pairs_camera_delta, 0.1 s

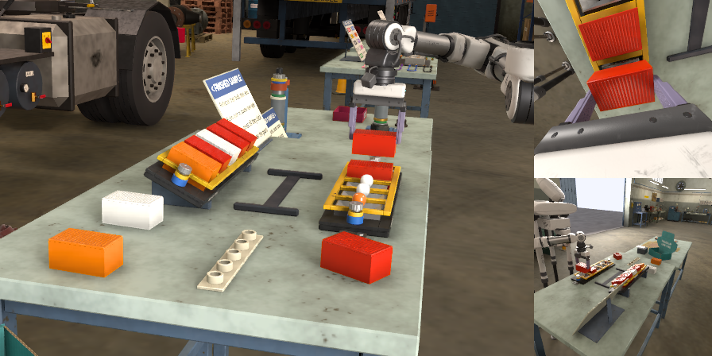R 244 -94 1645, -5 97 25, -97 -11 21, 93. Base. Camera 427, 4 -97 -25

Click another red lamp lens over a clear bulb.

position x=+0 y=+8 z=+2 rotation rx=+0.4 ry=-0.4 rz=+0.7 grip=-10 | base forward=+0 left=+0 turn_left=+0.0
